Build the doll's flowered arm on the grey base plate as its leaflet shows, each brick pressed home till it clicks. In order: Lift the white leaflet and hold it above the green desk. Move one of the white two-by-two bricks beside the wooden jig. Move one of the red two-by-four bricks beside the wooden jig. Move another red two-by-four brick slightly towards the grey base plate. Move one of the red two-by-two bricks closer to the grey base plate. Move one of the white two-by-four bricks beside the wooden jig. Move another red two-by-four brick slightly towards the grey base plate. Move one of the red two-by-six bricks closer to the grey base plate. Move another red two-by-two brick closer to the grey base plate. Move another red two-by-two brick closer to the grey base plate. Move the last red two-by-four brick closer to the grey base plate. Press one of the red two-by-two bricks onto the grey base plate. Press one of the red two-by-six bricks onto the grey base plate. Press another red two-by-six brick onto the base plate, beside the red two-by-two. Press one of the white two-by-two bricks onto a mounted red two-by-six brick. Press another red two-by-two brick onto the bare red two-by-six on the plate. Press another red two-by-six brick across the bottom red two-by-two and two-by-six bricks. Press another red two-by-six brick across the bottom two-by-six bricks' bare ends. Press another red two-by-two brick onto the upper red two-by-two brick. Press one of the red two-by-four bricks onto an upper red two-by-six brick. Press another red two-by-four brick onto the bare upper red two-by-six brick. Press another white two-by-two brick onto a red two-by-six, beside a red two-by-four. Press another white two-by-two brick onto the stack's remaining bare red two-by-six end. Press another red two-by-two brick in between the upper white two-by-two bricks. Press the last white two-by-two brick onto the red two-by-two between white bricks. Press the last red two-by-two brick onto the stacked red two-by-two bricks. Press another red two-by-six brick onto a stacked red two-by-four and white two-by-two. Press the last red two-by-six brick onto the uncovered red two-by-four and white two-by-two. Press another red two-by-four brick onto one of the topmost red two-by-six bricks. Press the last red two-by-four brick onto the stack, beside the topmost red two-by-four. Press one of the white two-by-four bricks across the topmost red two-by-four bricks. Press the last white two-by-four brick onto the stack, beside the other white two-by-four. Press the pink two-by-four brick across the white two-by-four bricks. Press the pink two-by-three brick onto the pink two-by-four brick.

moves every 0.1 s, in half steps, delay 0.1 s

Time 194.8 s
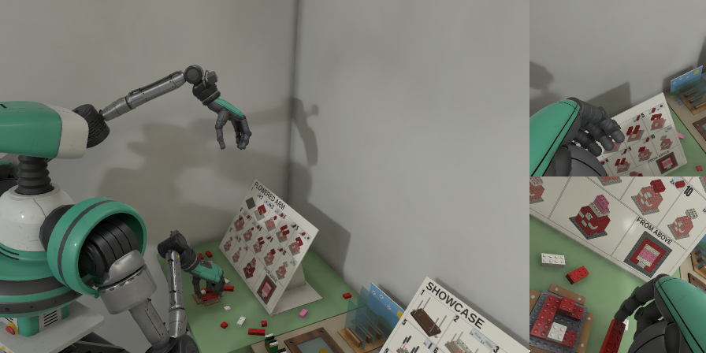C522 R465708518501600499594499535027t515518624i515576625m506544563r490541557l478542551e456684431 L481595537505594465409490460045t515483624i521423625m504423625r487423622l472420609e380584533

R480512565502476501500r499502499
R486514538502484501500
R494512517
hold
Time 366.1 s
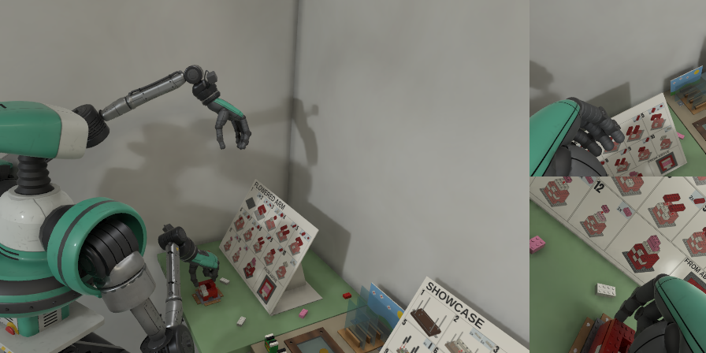C522 R461709530500600500587500549028t515518624i515576625m507545563r490542556l478542551e451687437 L481595537505593465409490460045t515483624i521423625m504423625r487423622l472420609e380584533

R507500504t499511498r500501500
R508500502
hold
Ri501491499
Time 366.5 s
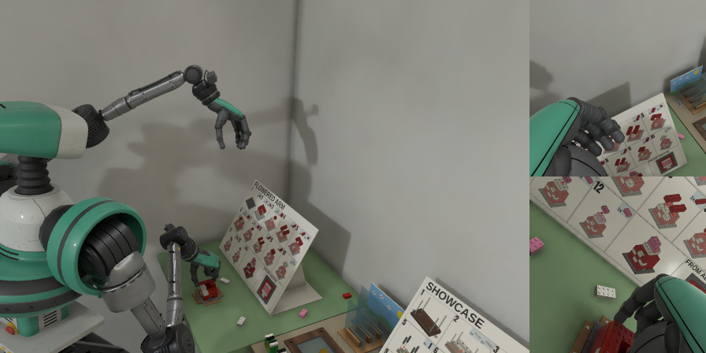C522 R462709530500600500587500549029t515516624i515574625m507545563r490543556l478542551e451687437 L481594537505593465409490460045t515483624i521423625m504423625r487423622l472420609e380584533

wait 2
R498500499t500507499i501496499
R494502499t500499500i500500499
Ri500501500
R497498501t500498500i500501500
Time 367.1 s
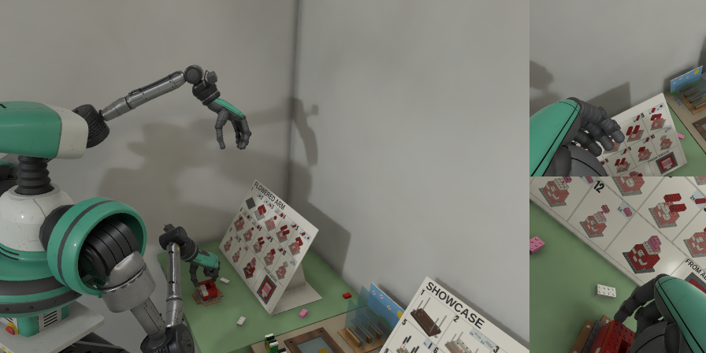C522 R461710530500600500587500549031t515515624i515575625m507545563r490543556l478542550e451687437 L481595537505593465409490460045t515483624i521423625m504423625r487423622l472420609e381584533

R498494499t500498500i500501500
R498488499t500497500i500502500
R500478500t500496500i500506500m500499504r500498503l500498503
R503470502501500498500t500498500m500499506r500497504l500499503
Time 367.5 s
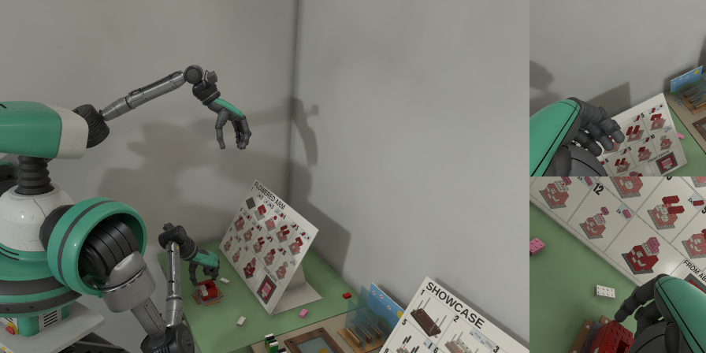C522 R461707530500600500587500549035t515512624i515578625m507545564r490542557l478541551e451687438 L481595537505593465409490460045t515483624i521423625m504423625r487423622l472420609e381584533

R520470510503500495500i500504500m500500506r500498506l501498506
R536476517505500491500m500500506l501499503
R535484516505500491500m500499505r500499503l500500502
R525490513504500493500m500499504r500500502l500500502
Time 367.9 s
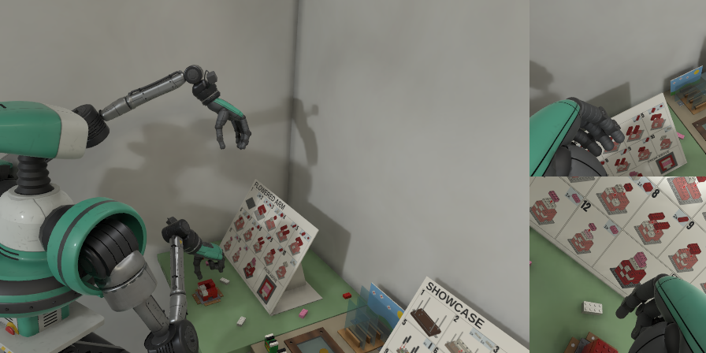C522 R467702533505600503587494549037t515511624i515582625m507544572r490540563l479540556e454686440 L481595537505594465409490460045t515483624i521423625m504423625r487423622l472420609e380584533

R513494506r500500502
R504498500501500498500r500500502
Rr500500502l500500502
hold
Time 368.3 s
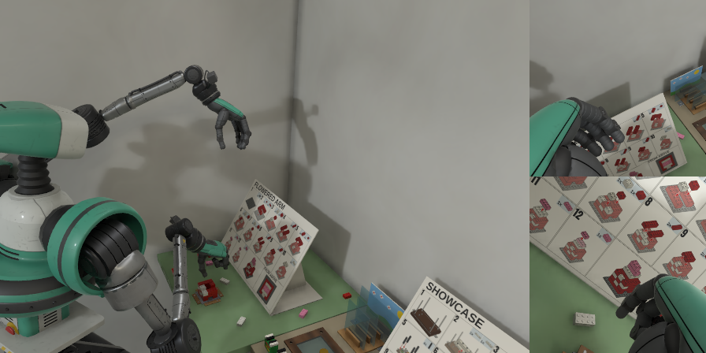C522 R469701534507600504587492549037t515511624i515582625m507543574r490540566l478540559e454685440 L481595537505594465409490460045t515483624i521423625m504423625r487423622l472420609e380584533

R497502501
R488512500e500500496
R482522499l501499500
R488526497
R496526500
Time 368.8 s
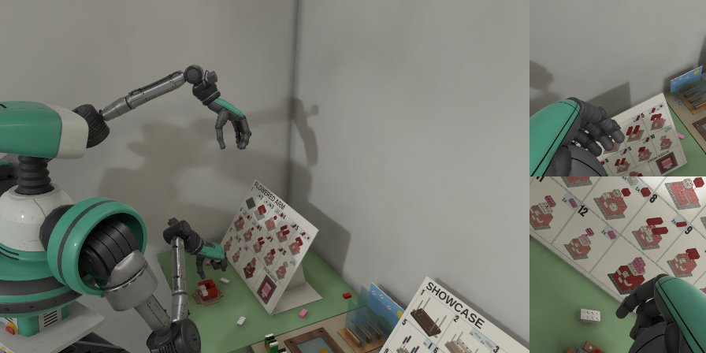C522 R466705534507600504587492549037t515511624i515582625m507543574r490540566l479539559e454686439 L481595537505594465409490460045t515483624i521423625m504423625r487423622l472420609e380584533

R503526499
R504530498t500501501
R502530497
R502526497
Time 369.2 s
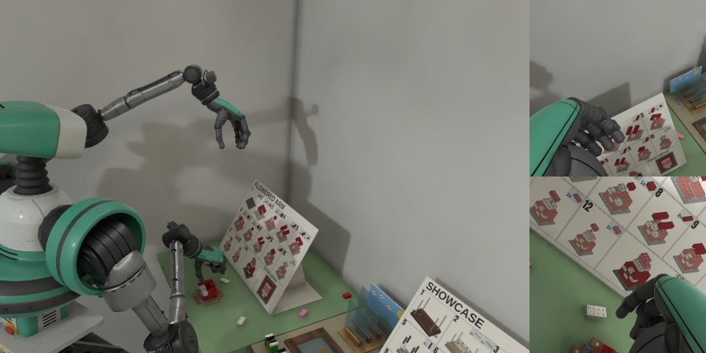C522 R466706534506600505587492549038t515510624i515582625m507543574r490540566l479539559e453686439 L480594537506594465409490460045t515483624i521423625m504423625r487423622l472420609e380584533

R501508498t500501501
R503490499
R519484504501500494500
R534486506
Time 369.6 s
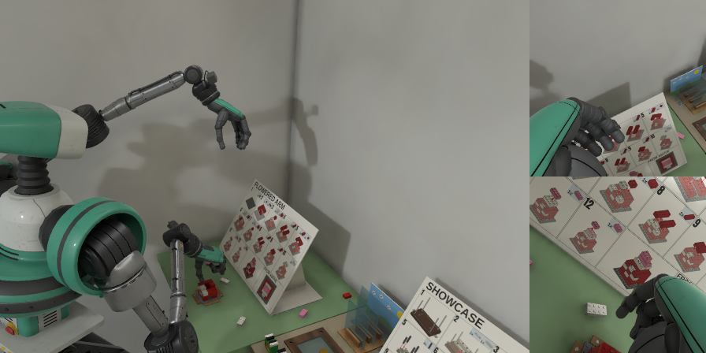C522 R467705534506600504587493549037t515511625i515582625m507543574r490540566l479539559e454686439 L481595538505593465409490460045t515483624i521423625m504423625r487423622l472420609e381584533

R530498504t500499500
R519508504
R510524503
R506536501
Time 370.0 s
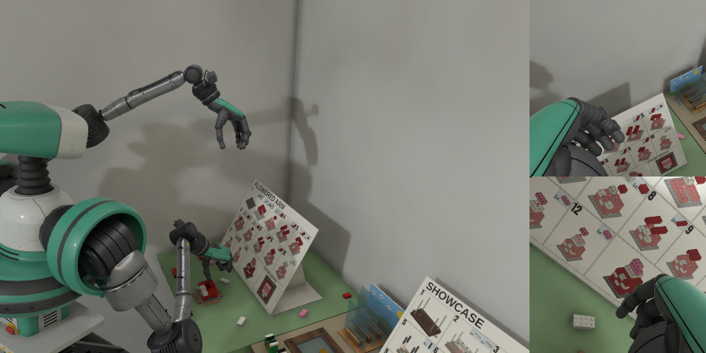C522 R472706535507600504587491549037t515511625i515582625m507543574r490540566l479539559e455685439 L481594537505594465409490460045t515483624i521423625m504423625r487423622l472420609e380584533

R502534497
R499528497t502502500
R498510499e505500496
R496490500
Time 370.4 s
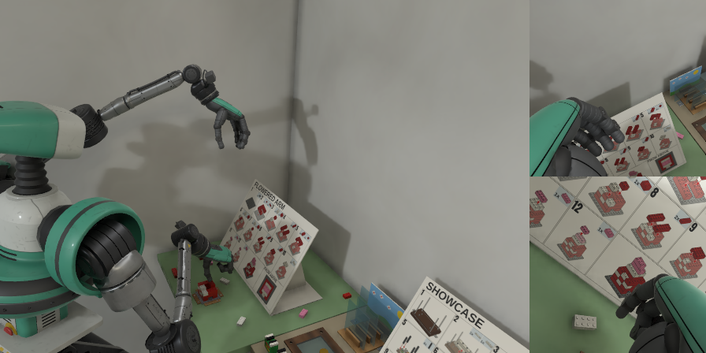C522 R472706535506600504587493549037t514511624i515582625m507543574r490540566l479539559e455685439 L480594537505594465409490460045t515483624i521423625m504423625r487423622l472420609e380584533

R486484501t502500501
R473486498
R475496494t499500500
R487508494
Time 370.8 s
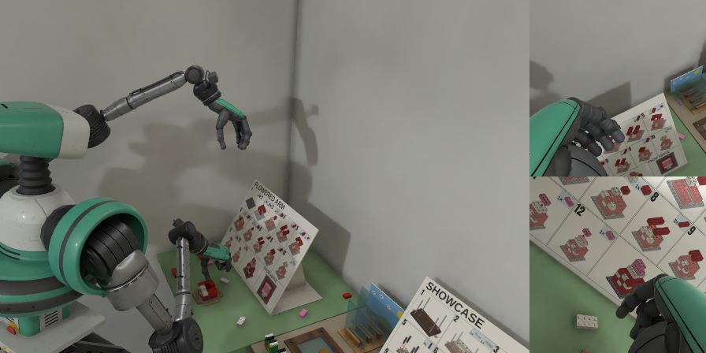C522 R469704535507600504587492549037t516511625i515582625m507543574r490540566l479539559e455685440 L481595538505593465409490460045t515483624i521423625m504423625r487423622l472420609e381584533

R499526497
R504536500
R504532498
R502528497
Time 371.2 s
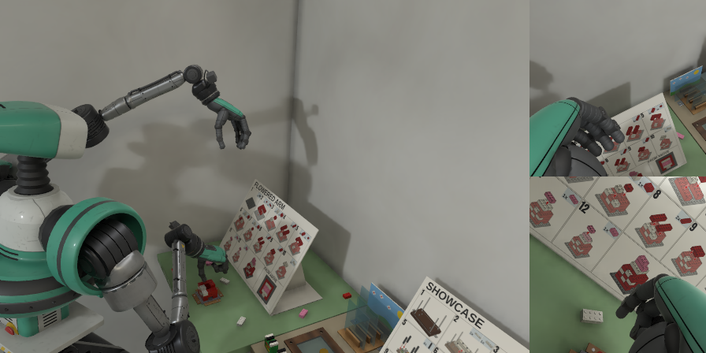C522 R468706535507600505587492549039t514509624i515582625m507543574r490540566l479539559e454685439 L480594537505594465409490460045t515483624i521423625m504423625r487423622l472420609e380584533

R501508498t501501501
R500488500
R503474499t500500501
R502466497
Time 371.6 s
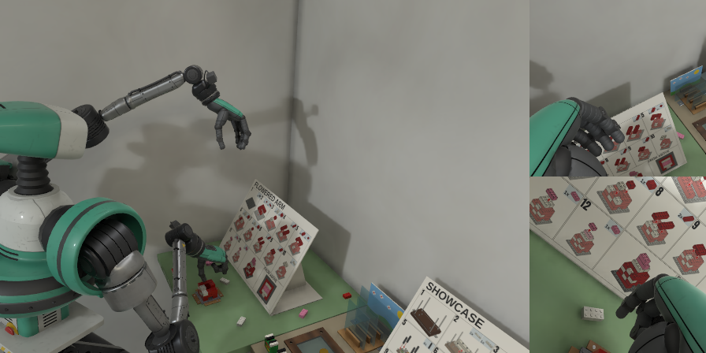C522 R468705534506600504587493549037t515511624i515582625m507543574r490540566l479539559e454686440 L481595538505593465409490460045t515483624i521423625m504423625r487423622l472420609e381584533

R500478496
hold
hold
hold
